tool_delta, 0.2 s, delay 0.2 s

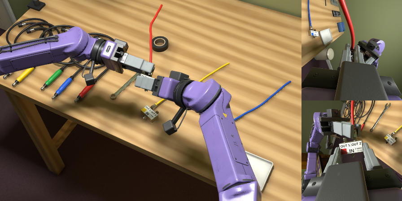R -68 813 682, -67 42 61, 66 71 24, 54. L -69 810 734, 92 14 -37, -1 -93 -37, 11. Camera 1865, -6 79 61, 100 8 0

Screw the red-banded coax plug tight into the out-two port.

R500500498501501499490 L501497501444502522497
